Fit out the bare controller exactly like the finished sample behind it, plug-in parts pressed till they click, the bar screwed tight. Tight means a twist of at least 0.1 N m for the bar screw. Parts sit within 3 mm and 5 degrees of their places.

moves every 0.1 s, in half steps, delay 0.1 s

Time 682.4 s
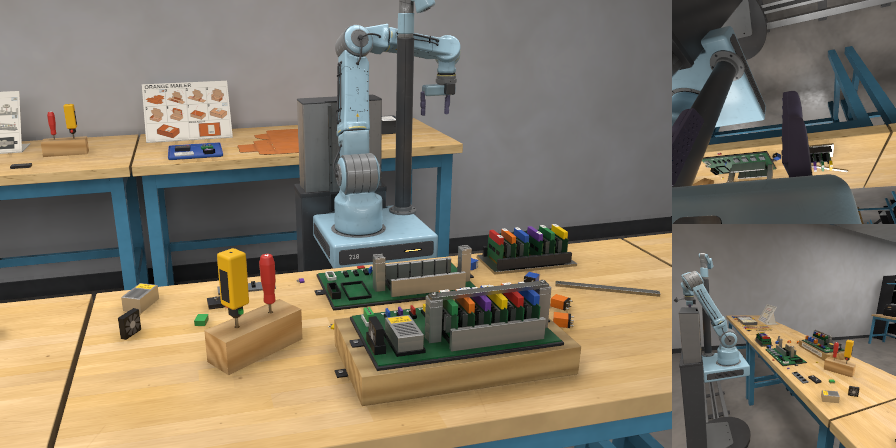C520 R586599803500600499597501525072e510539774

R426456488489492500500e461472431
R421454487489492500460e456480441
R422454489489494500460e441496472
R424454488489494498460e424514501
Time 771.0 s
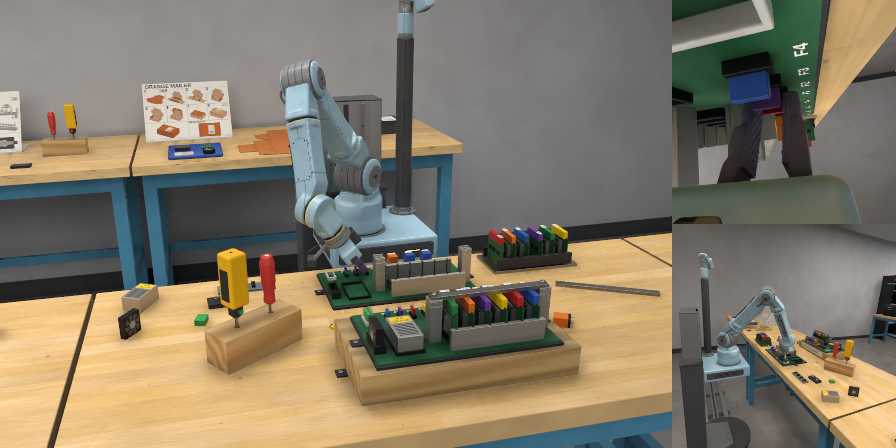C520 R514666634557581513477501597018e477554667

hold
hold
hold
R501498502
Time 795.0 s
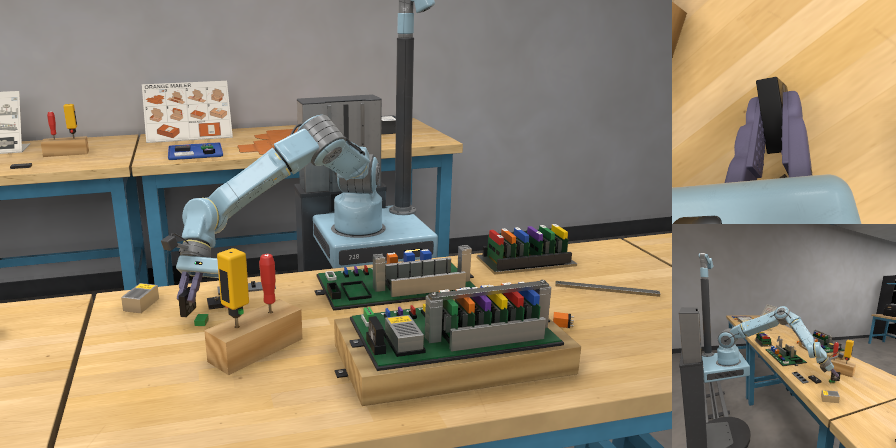C520 R417657572485570431402500522014e490583639

R604490538502482499500e555442525
R604490538502482499500e552446528
R604490538499482498500e551450531
R604490538499482498500
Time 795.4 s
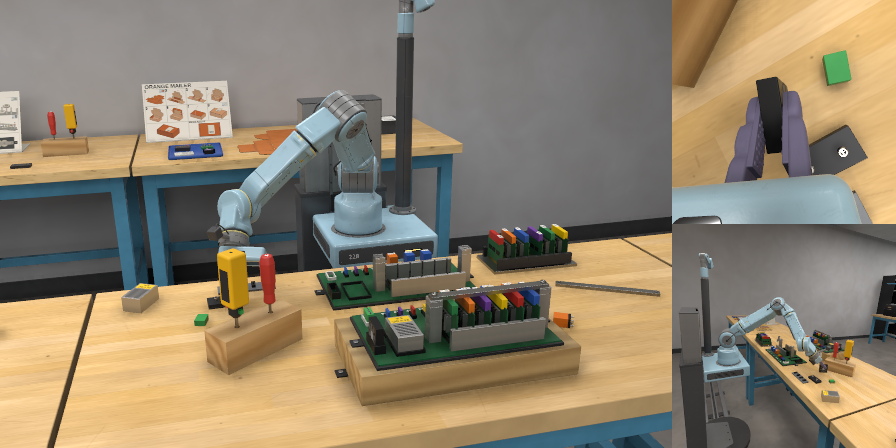C520 R440655580494571430400500508014e502570644

R606490537502482499500
R607488539502482499500
R604490538500482500500
R602490537500482500500
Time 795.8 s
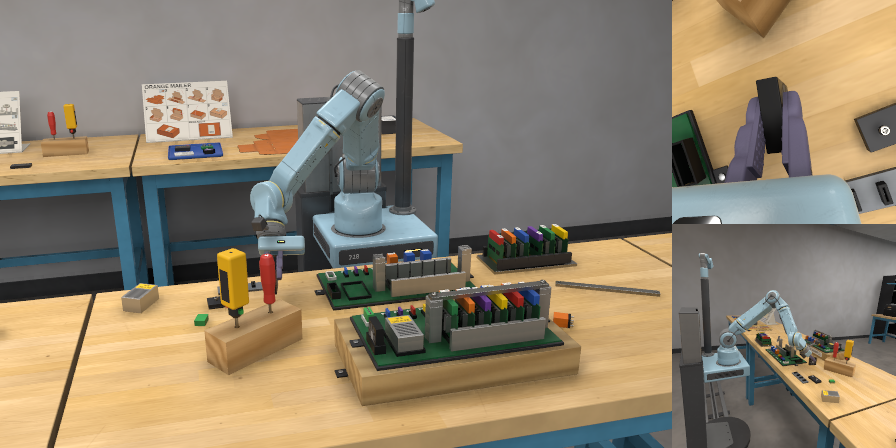C520 R463652589504571430400500495014e513559652

R604490536500484500500
R599490535499484498500
R583498530500486500500
R561506523502490499500
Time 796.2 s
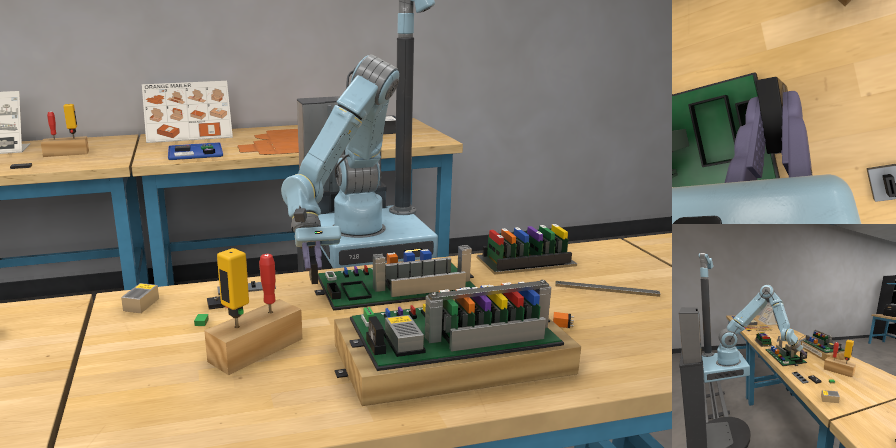C520 R483650596511571430401500484014e522551661

R536518511502494499500
R514526504
R503520501
hold
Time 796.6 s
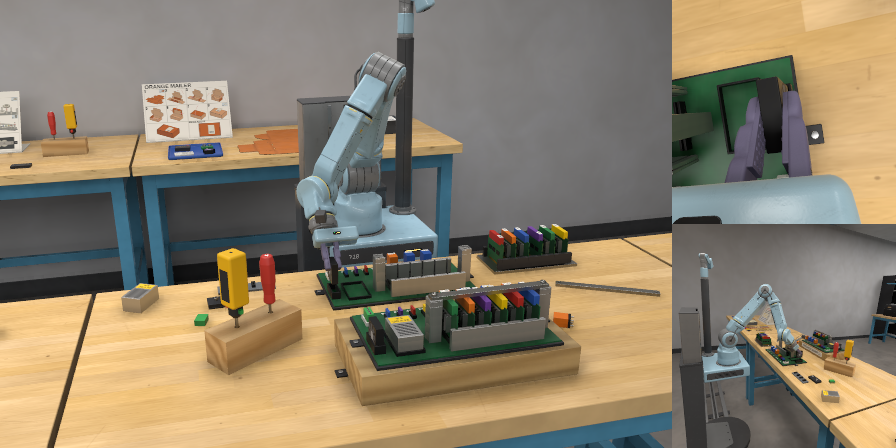C520 R494653600516571432403500477014e526551662

hold
hold
R501504497
R502510495
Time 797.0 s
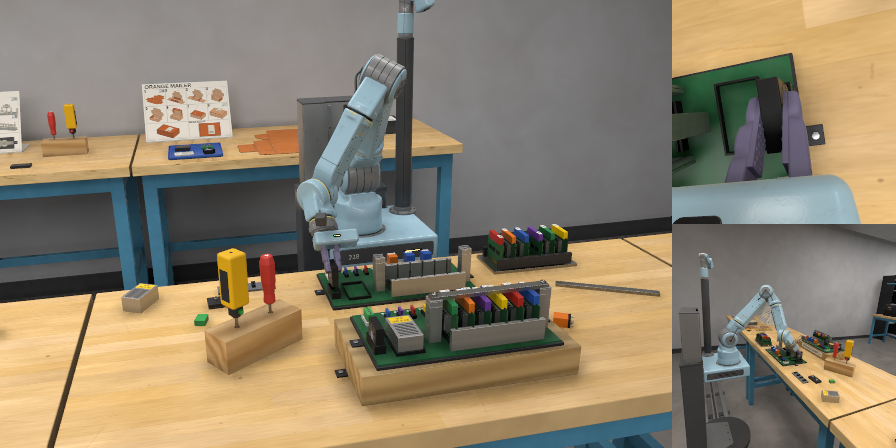C520 R494654601516571432403500477014e526552661

R503512497
R502508499
R500506500
R500506500
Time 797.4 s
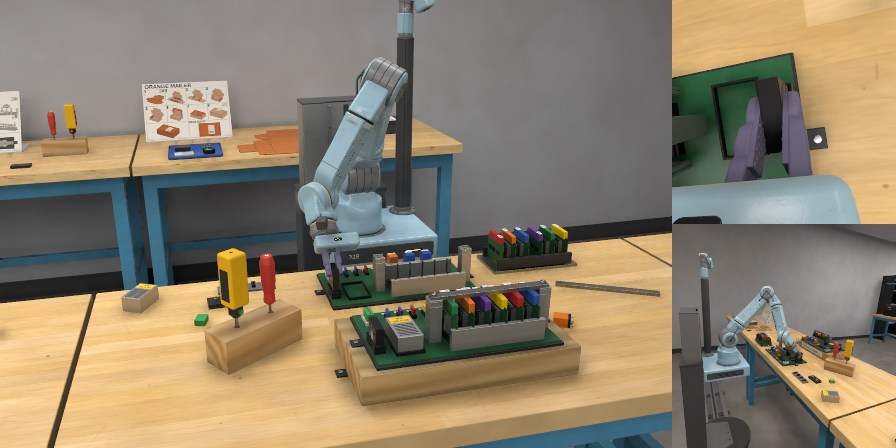C520 R495656600516571432403500477014e527554659

R500508500
R500508500
R500510500
R500510500
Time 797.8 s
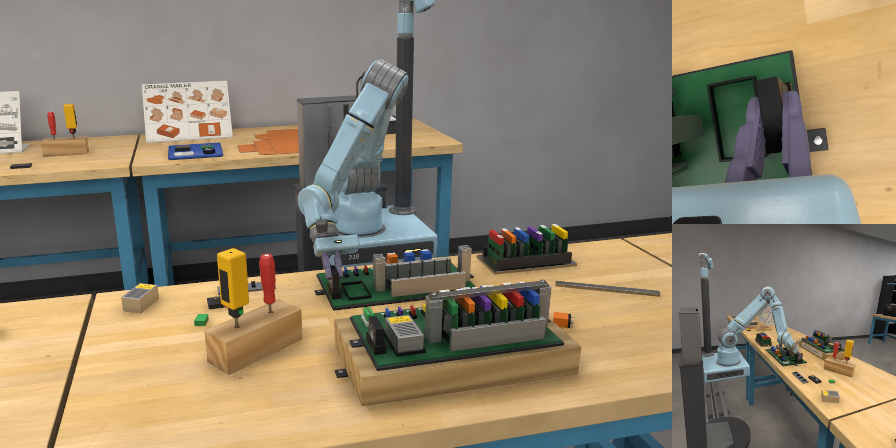C520 R495658600516571432403500477014e527555658

R500510500
R500508500
R500506500
R500506500
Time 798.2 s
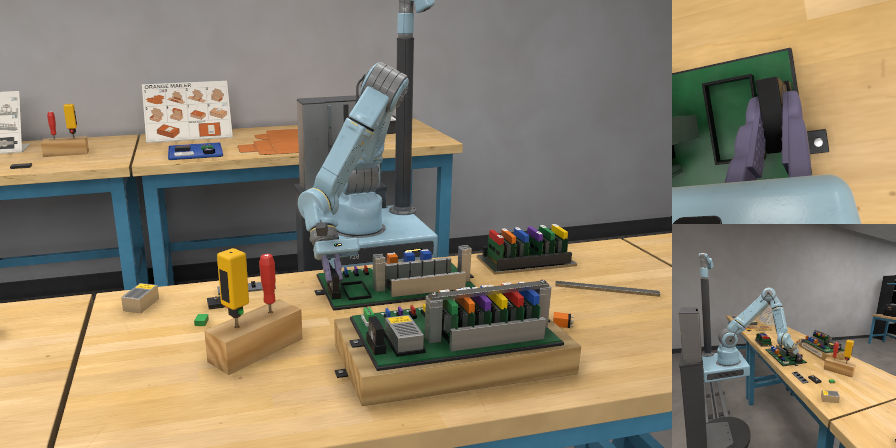C520 R495660600516571432403500477014e527556656

R500506500
R500506500
R500506500
R500506500
